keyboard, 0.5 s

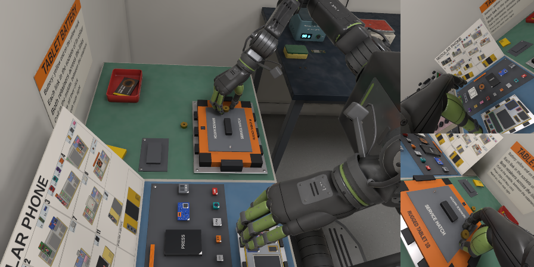R 127 669 751, 1 100 0, -90 1 -44, 25, tips 15 27 124, 24 67 126, 7 67 125, -10 41 65, -22 40 59. L 159 462 245, 0 100 0, 100 0 3, 96, tips 15 12 123, 21 -106 124, 4 -106 125, -13 -107 122, -28 -104 102. Base. Camera 710, 5 73 69, 100 -7 0

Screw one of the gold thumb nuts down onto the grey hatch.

R> a2 r1 q37 ring 0 -1 1 little 1 -1 1
